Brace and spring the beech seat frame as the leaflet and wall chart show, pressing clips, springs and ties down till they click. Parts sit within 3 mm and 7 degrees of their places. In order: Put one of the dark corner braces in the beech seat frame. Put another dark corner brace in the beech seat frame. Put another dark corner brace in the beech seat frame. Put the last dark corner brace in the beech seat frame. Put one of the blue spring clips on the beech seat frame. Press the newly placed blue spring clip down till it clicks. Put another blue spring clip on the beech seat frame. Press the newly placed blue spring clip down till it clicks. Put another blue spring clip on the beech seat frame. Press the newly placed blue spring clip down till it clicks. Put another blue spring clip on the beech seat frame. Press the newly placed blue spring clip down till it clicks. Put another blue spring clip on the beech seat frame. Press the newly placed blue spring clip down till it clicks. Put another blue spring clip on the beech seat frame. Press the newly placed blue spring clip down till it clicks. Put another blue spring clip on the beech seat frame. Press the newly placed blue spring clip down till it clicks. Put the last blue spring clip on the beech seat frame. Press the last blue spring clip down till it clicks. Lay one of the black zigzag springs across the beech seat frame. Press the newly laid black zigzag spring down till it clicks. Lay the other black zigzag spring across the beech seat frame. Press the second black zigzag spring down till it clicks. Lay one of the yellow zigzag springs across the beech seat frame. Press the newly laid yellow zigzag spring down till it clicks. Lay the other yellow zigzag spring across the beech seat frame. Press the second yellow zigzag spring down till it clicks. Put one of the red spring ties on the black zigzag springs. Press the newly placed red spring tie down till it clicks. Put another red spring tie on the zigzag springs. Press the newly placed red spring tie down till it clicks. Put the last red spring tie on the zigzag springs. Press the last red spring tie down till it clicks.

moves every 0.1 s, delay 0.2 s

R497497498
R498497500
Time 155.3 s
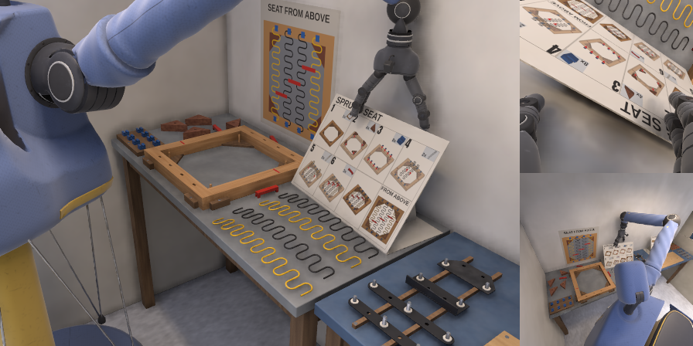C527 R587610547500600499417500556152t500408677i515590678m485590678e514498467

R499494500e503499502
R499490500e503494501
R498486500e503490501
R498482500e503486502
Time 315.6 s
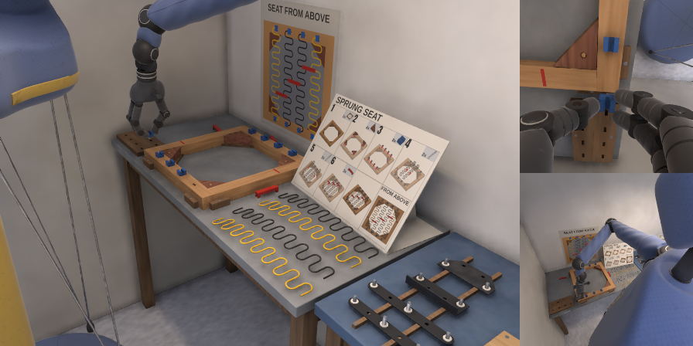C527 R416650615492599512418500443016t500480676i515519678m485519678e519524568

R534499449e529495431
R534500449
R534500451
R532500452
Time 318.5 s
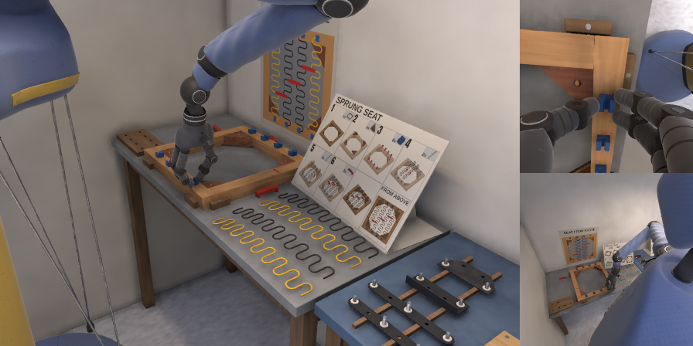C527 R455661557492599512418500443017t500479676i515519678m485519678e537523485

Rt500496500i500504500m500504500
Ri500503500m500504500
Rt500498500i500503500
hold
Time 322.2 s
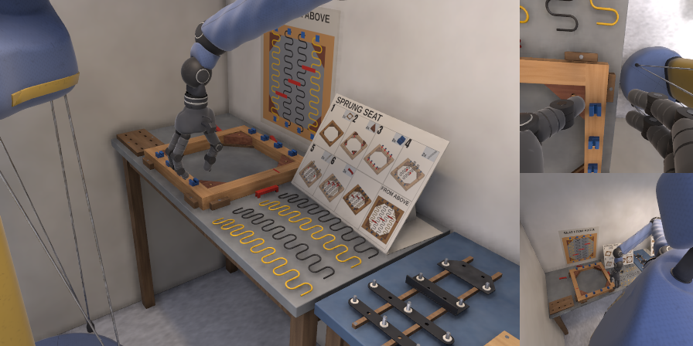C527 R462648543493600500418494443054t500461677i515537678m485537678e535514470

R545499465
R547498464500500497500
R548498462
R548499461500500497500
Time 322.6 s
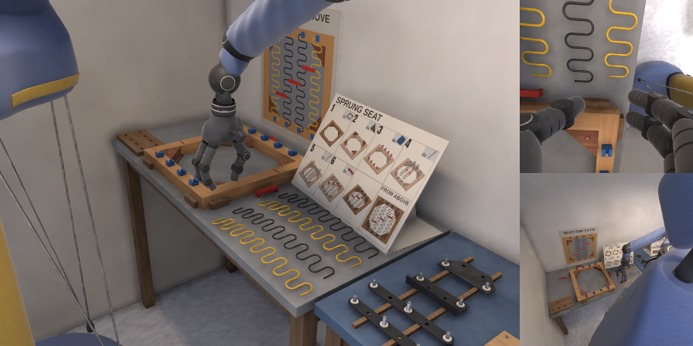C527 R482648528494600499418495442054t500461677i515537678m485537678e525510438

R547501463
R544504465500500498500e472499460
R535514473500500498500e482501475
R522524482e495502494
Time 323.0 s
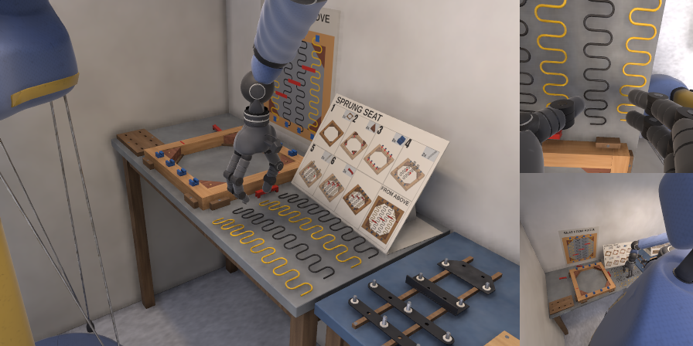C527 R503649511497600500418497442054t500461677i515537678m485537678e512508417

R511526491499500498500e506499507
R503523496e509499510
R500512500
hold
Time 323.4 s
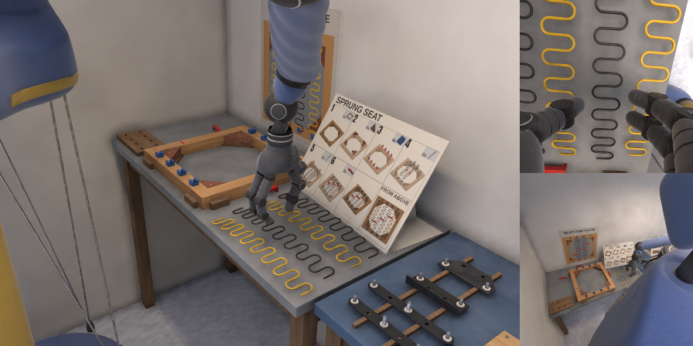C527 R512659504498600499418498442054t500461677i515537678m485537678e512509418

hold
hold
hold
R499499501
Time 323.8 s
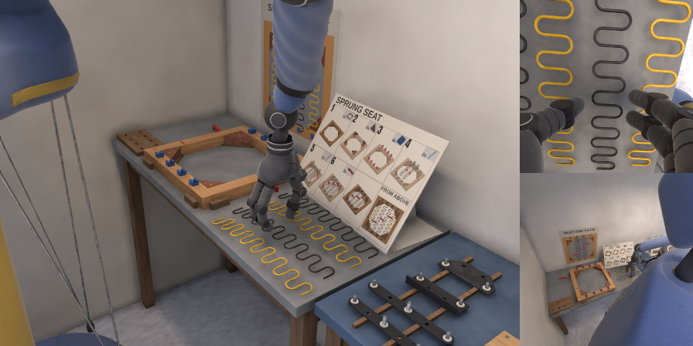C527 R512661504499600499418499442054t500461677i515537678m485537678e513509418

R499499502
hold
hold
hold
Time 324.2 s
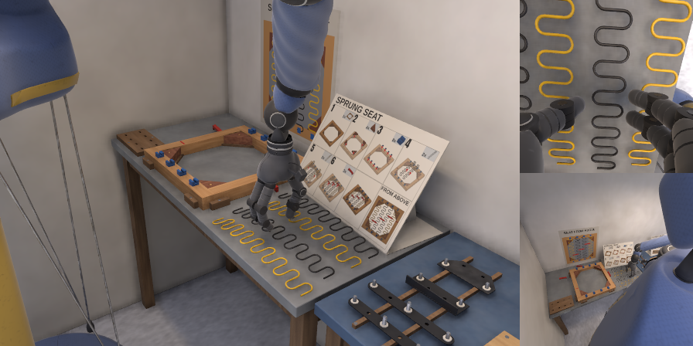C527 R513661504499600499418499442054t500461677i515537678m485537678e513509419

R497503499
R496509498
R497511499
R498510500
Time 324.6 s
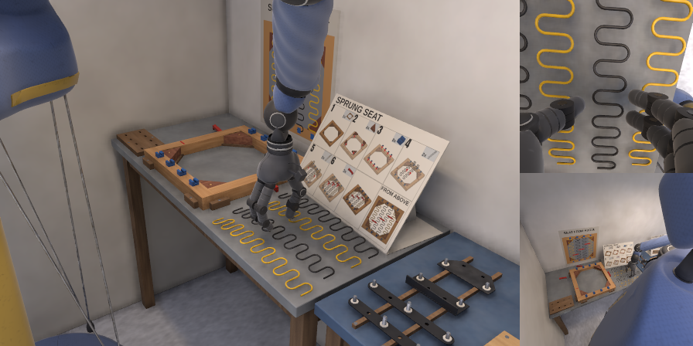C527 R512663504499600499418499442054t500461677i515537678m485537678e514509420

R498510499
R498508499t500499500i500502500m500501500
R498504499
hold
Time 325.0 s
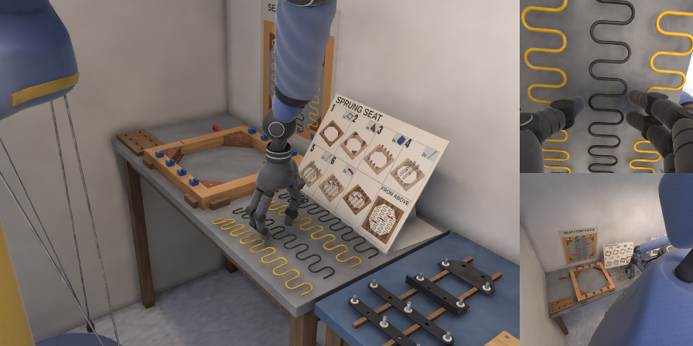C527 R512668504499600499418499442054t500461677i515537678m485537678e516510423

Rm500501500
Rt500501500i500499500m500499500
R498499500
R499500500
hold
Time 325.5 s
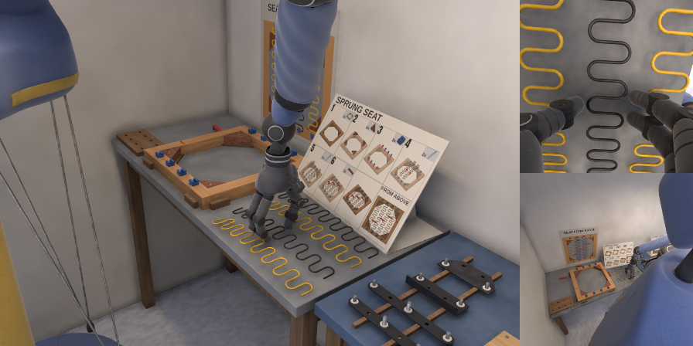C527 R512669504499600499418499442054t500461677i515538678m485538678e516510423

hold
R499499501
hold
hold
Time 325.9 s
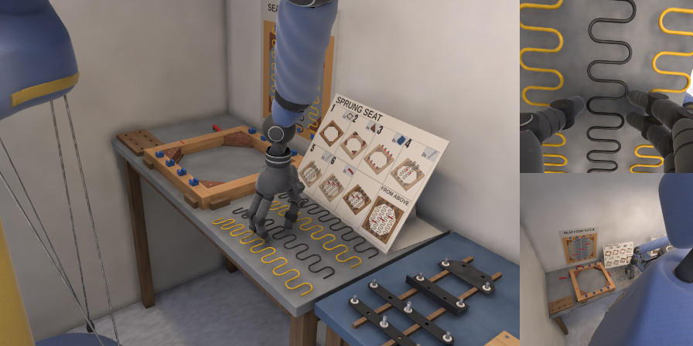C527 R512669504499600499418499442054t500461677i515537678m485537678e516510424

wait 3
R499498499
hold
R498499499
hold
hold
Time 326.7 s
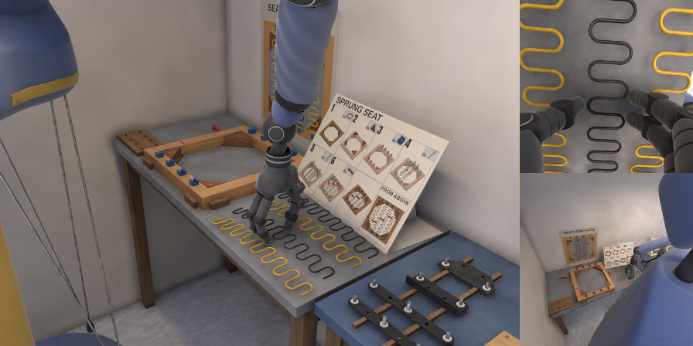C527 R512669504499600499418499442054t500461677i515537678m485537678e516510424

R499499500t500504500i500496500m500496500
R500499501t500505500i500495500m500495500
Rt500505500m500495500
Rt500502500i500500501m500495500
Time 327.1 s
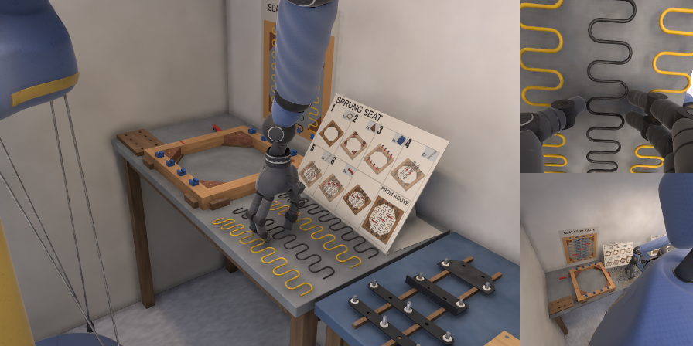C527 R512669504499600499418499442048t500464677i515534678m485535678e516510424

Rt500503499i500498499m500498499
Rt500507498i500495499m500496499
R498497500t500511497i500492498m500493498
R498489499
R499477500500499500500i500492498m500492498
R497463503500498500500
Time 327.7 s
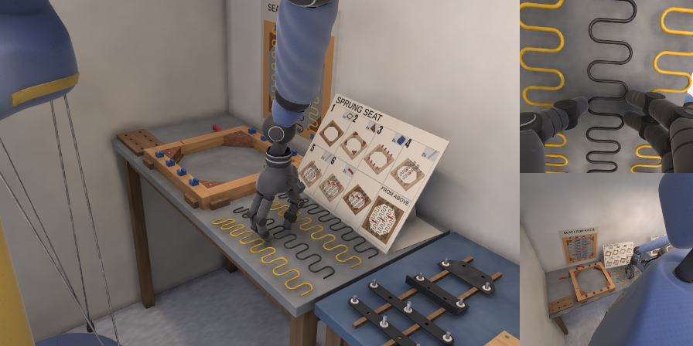C527 R512669504499600499418499442045t500466676i515534678m485533678e516510424

R494454509500496500500
R489456521500491500500
R484465535500486500500
R481479546499482500500
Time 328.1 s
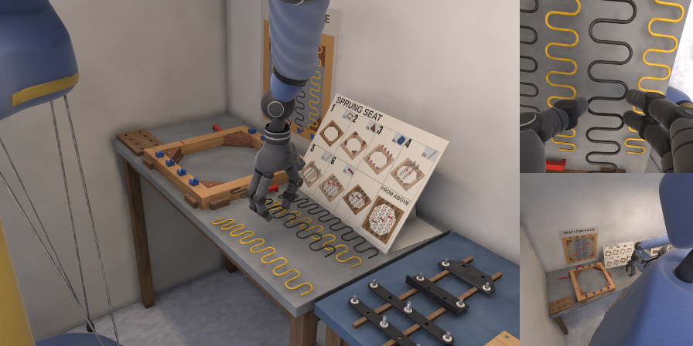C527 R510651508499600500423500436045t500466676i515533678m485533678e512508417

R479492552499480500500
R478498553500479500500
R477498552500478500500
R476497549500479500500
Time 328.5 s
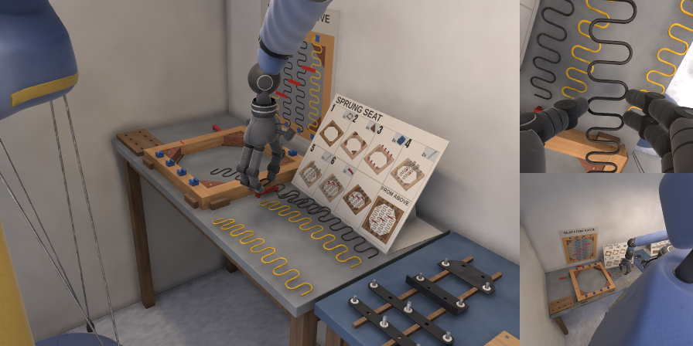C527 R503646527499600500441499419045t500466676i515533678m485533678e521509431

R475497551500479500500
R477498551500479500500
R477498552500479500500e515505566
R477498552500479500500e512504564
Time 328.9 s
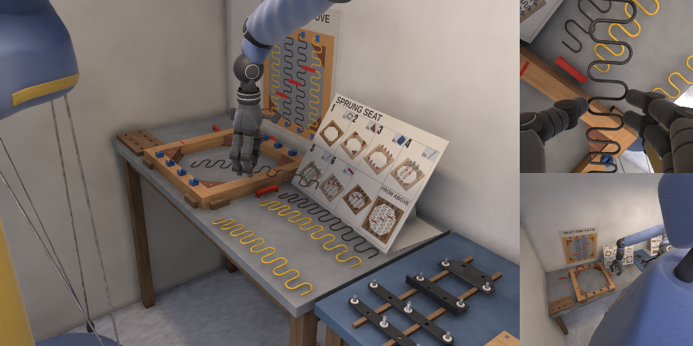C527 R492646552500600499474499404045t500466676i515533678m485533678e534514465

R477498551501479500500e507504562
R477498550501480500500
R477497550501479499500
R477497551500479499500
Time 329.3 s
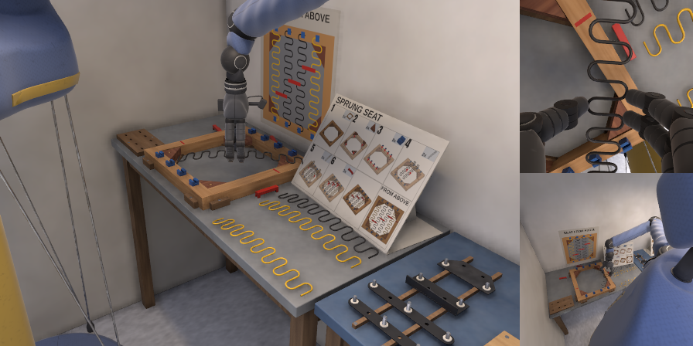C527 R484646571500600499501499400045t500466676i515533678m485533678e538515487

R477498551500480500500
R477498551500479500500e494500556
R478499549501479500500e490499555
R480502545501482500500
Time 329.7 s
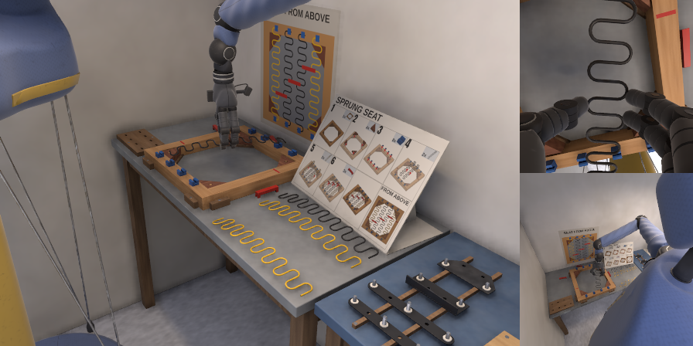C527 R475646594500600499532499405045t500466676i515533678m485533678e537517516

R483508535500486500500
R489514520501491500500
R495517509501496500500
R499511501
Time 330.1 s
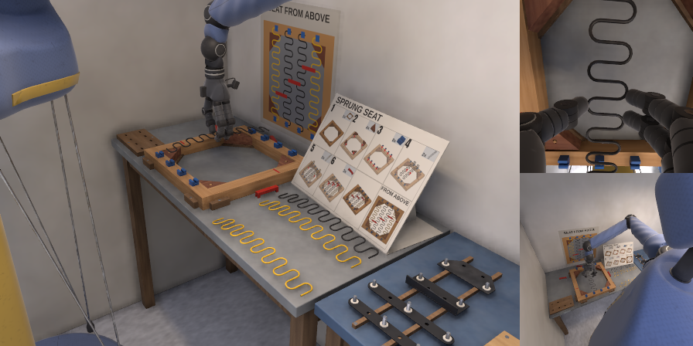C527 R468650612500600499556499417045t500466676i515533678m485533678e532519540

hold
R498499499
hold
hold
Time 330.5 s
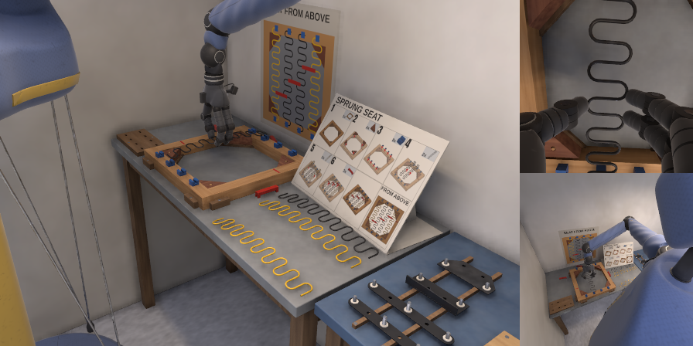C527 R468653613500600499556499417045t500466676i515533678m485533678e531521541

hold
R499500500500499499500
R500502500501499499500
R500503500
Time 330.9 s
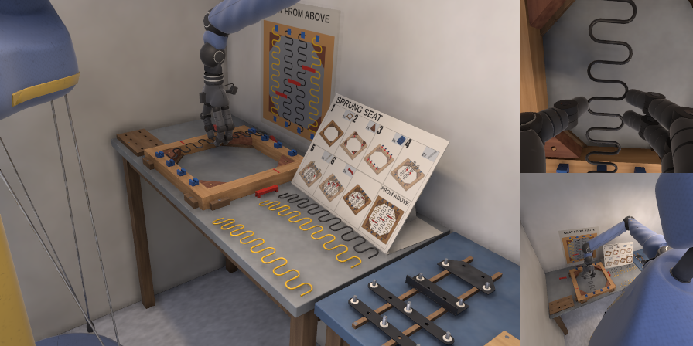C527 R468653613501600500557499418045t500466676i515533678m485533678e531521541

R500503499501500499500
R499504500
R499504500
R499504500
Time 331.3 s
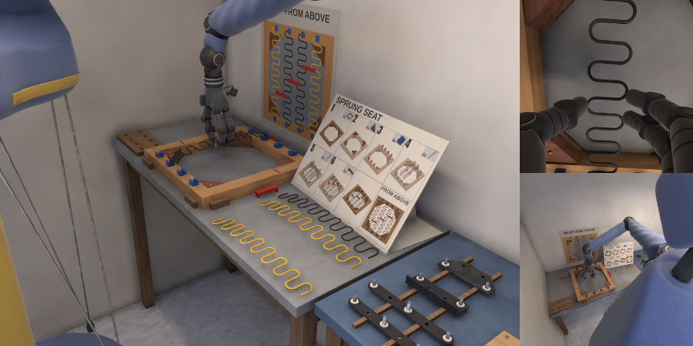C527 R468655613501600501557500418045t500466676i515533678m485533678e531522541

R499503500
hold
hold
R498499500t500509498m500493499
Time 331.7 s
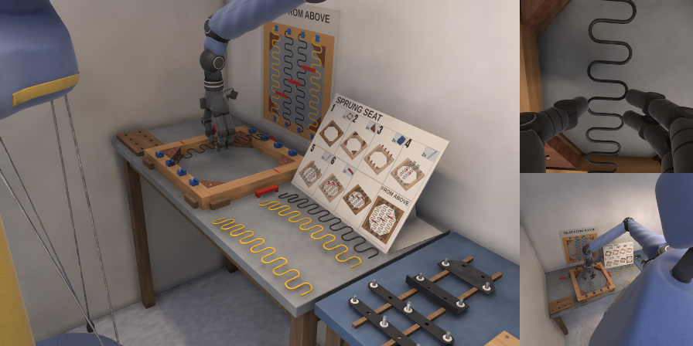C527 R468657613502600501557500418045t500466676i515533678m485533678e531524541

Rt500504499i500497499m500497499
Rt500499500i500501500m500501500
Rt500498500i500502500m500502500
Rt500497500i500503500m500503500
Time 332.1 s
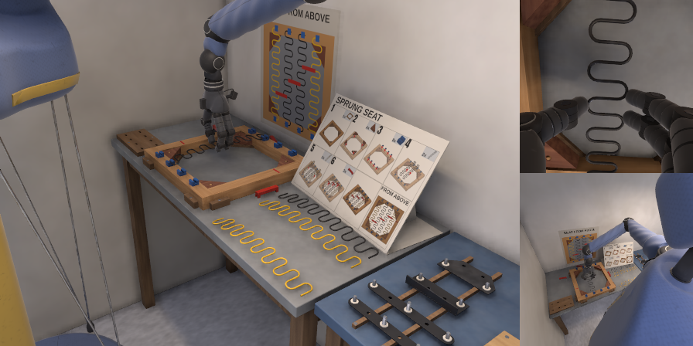C527 R468658613502600501557500418046t500465676i515534678m485534678e531524541

Rt500497500i500504500m500504500
Ri500503500m500503500
Rt500498500
Rm500501500
hold
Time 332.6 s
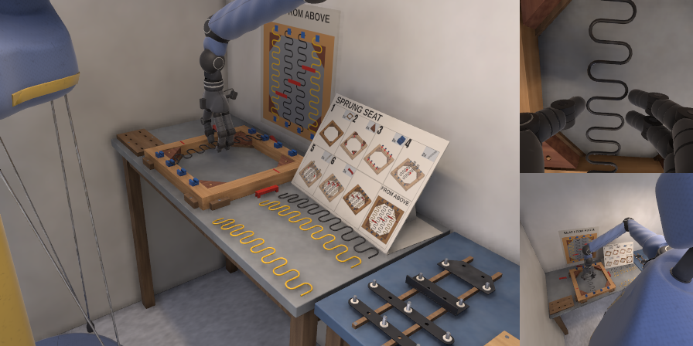C527 R468658613502600501557500418054t500461676i515538678m485538678e531524541

Rt500499500
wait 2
R499494500
R499489500499500500500
R498487500
R498488500499500501500
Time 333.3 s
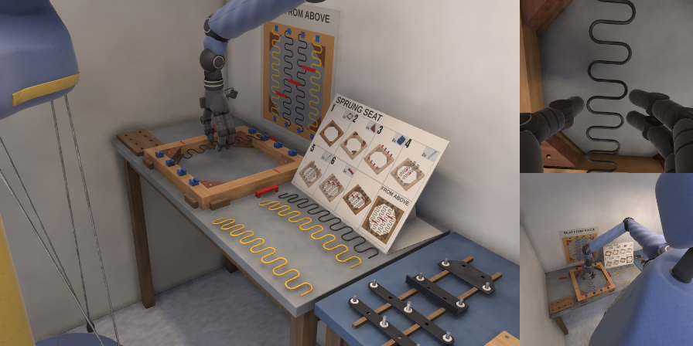C527 R468656613501600500557499418055t500460676i515538678m485538678e531523541

R499492500
hold
hold
Rt500504500i500496500m500496500
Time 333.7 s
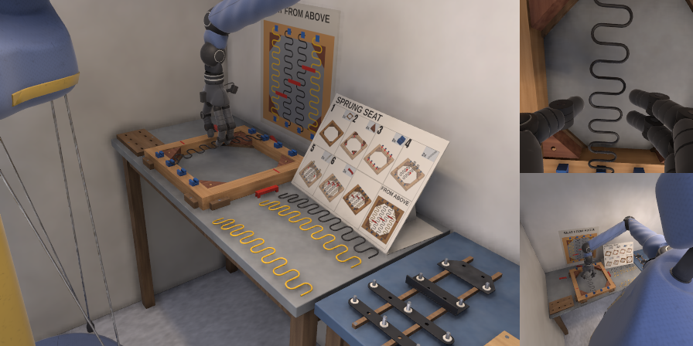C527 R468653613500600500557499418056t500460676i515538678m485538678e531521541

Rt500512500i500488500m500489500
Rm500489500
Rt500512500i500488500m500488500
Rt500502500i500499500m500498500
Rt500505498i500496499m500496499
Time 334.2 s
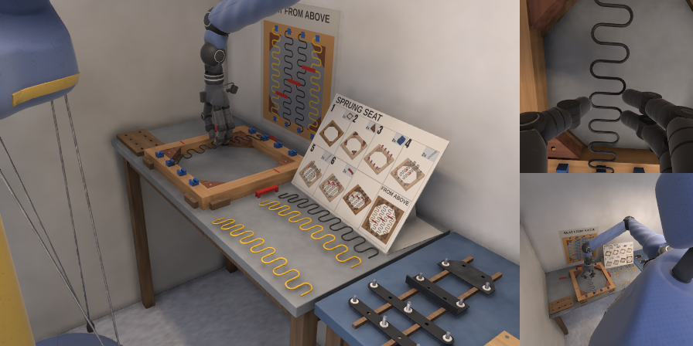C527 R468653613500600499557499418035t500471676i515528678m485528678e531521541

Rt500501500i500499500m500500501
Rt500504499i500496499m500497499
Rt500506499i500495499m500495499
Rt500499500i500500501m500499500
Rt500502500i500498500m500497500
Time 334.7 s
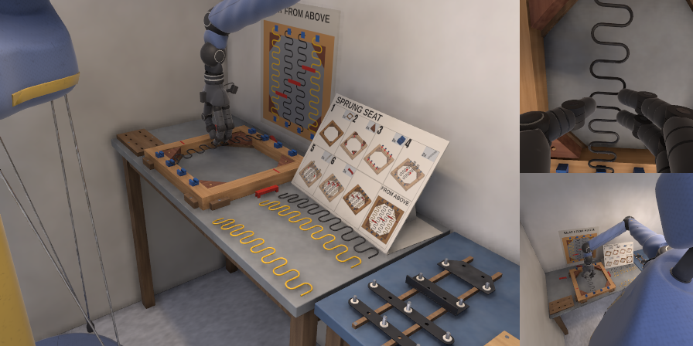C527 R468653613500600499557499418025t500476676i515523677m485524678e531521541

Rt500499501i500501501m500501501
Rt500504499i500497499m500498499
Rt500498501i500501500m500501500
Rt500498501
Ri500501501m500501501
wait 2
R498501500
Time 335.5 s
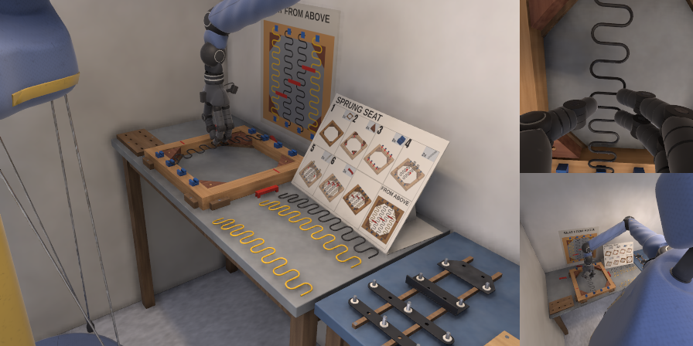C527 R468653613500600499557499418023t500477676i515522678m485522678e531521541

R498504500500501499500
R498505500
R499505500e500501500
R499505500
R499507500
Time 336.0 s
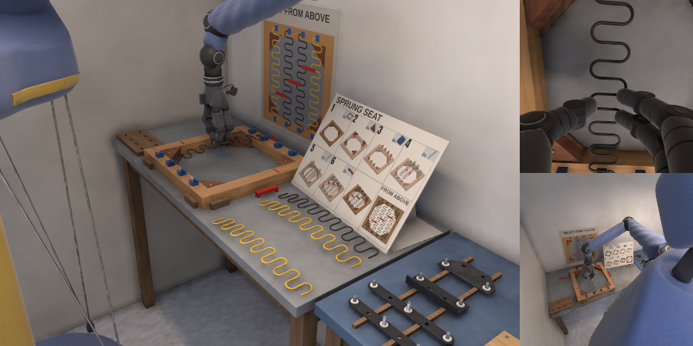C527 R468654613501600499556499417023t500477676i515522678m485522678e531522542

hold
R499505500
R499500500
R499496500
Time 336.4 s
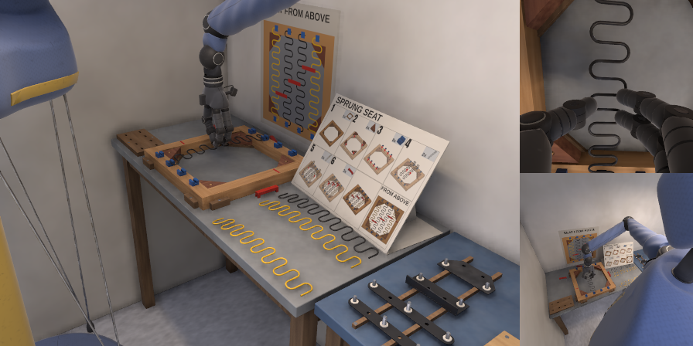C527 R468655613502600499556498417023t500477676i515522678m485522678e531522542

R498495500
hold
hold
hold
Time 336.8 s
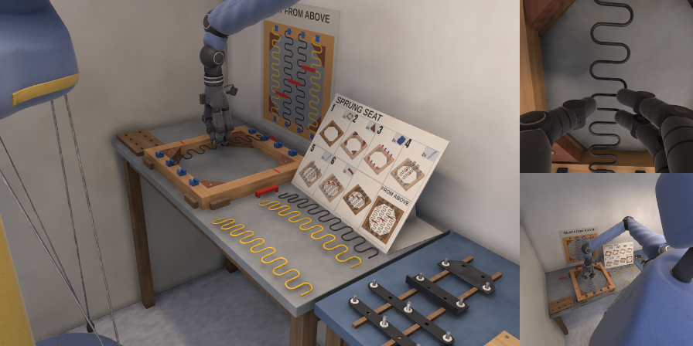C527 R468654614501600499556499417023t500477677i515522678m485522678e531521542

R500488499t500496500i500504500m500504500
R502479497500501500500t500487500i500513500m500512500
R508478489500505500500t500486500i500514500m500514500
R516482479500510500500i500511500
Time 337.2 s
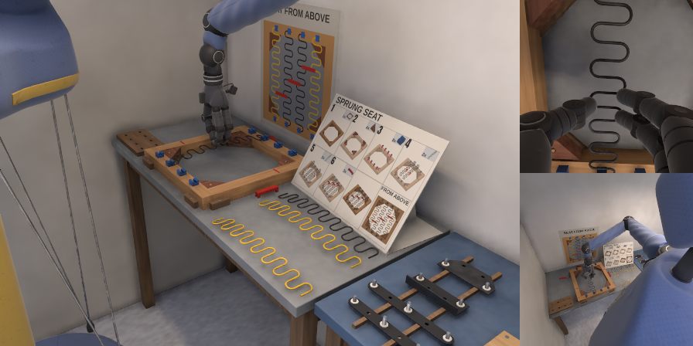C527 R468651613501600500556499417027t500474677i515524678m485524678e532519540

R527489467500517500500e512492453
R535496458500522500500e512495441
R538499453500524501500e510498432
R539499452500524501500e507496430
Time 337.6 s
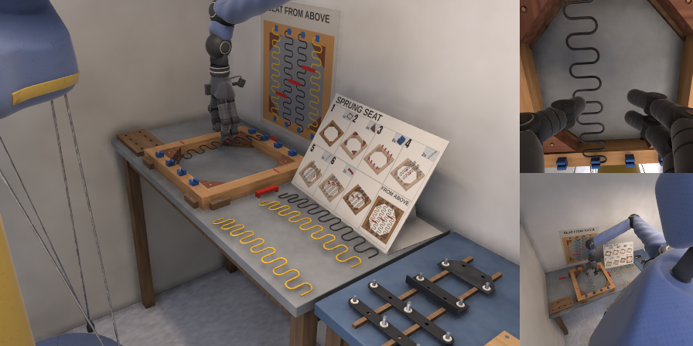C527 R475645605501600500543499410052t500462677i515536678m485536678e535516528

R540499452499524500500
R539499453499524500500
R539499453500525500500
R540499452500525500500
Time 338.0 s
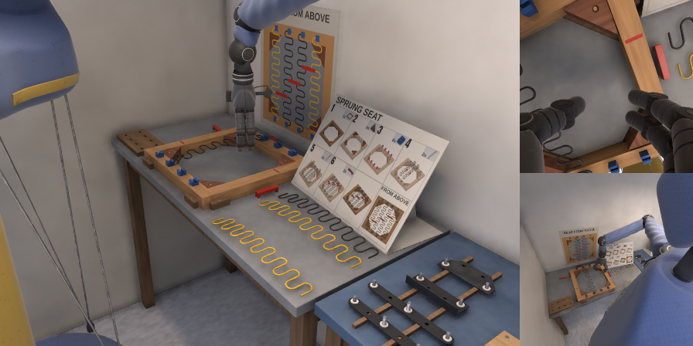C527 R495645582500600499504499400053t500462677i515537678m485537678e538513492

R541499452500524499500e490495438
R540498453500524499500e488493442
R540498452500525500500e485494443
R539499452499525500500
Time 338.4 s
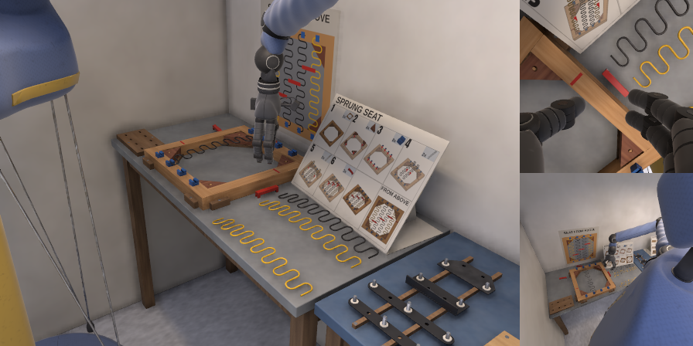C527 R512645561500600500467500406053t500462677i515537678m485537678e534511464

R540499452499524500500
R539500453500524500500
R538504456500523499500
R533512460499520500500
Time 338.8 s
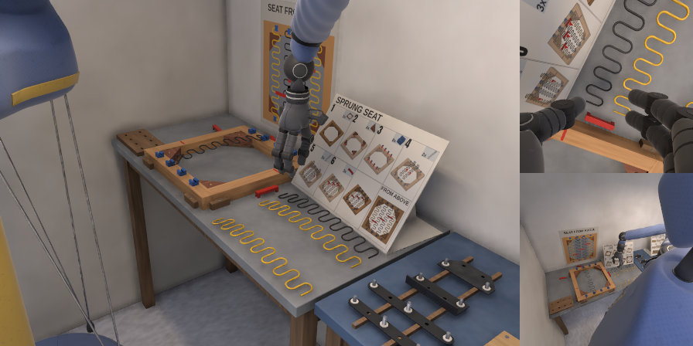C527 R530645540499600499435499424053t500462677i515537678m485537678e526509442

R523522472500514500500
R513529484500509499500
R505528493
R500522498500501499500
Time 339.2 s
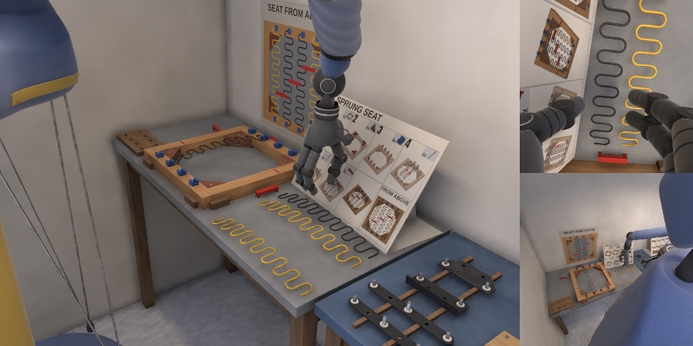C527 R543653525498600500417498444053t500462677i515537678m485537678e524510436

R499511500
R498502499
hold
hold
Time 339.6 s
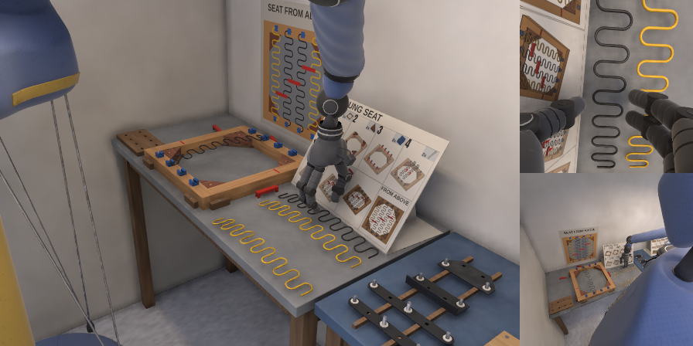C527 R544661524499600499416498446053t500462677i515537678m485537678e525511439

hold
hold
R499499501
hold
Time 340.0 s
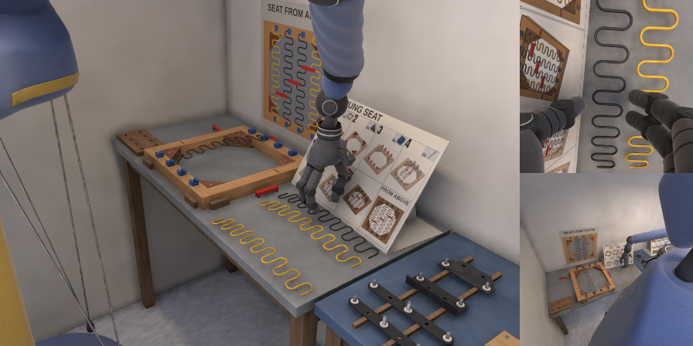C527 R544661524499600499416499446053t500462677i515537678m485537678e524511438

hold
hold
R497503499
R496508499
R497510499
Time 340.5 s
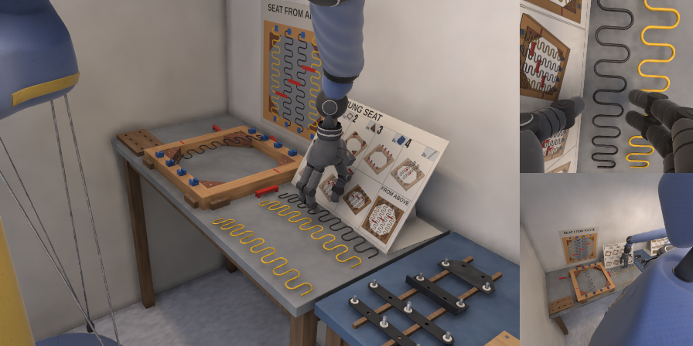C527 R544661524499600499416499446053t500462677i515537678m485537678e525511439

R497510499
R498509499
R498507499t500496500i500504500m500504500
R497503499
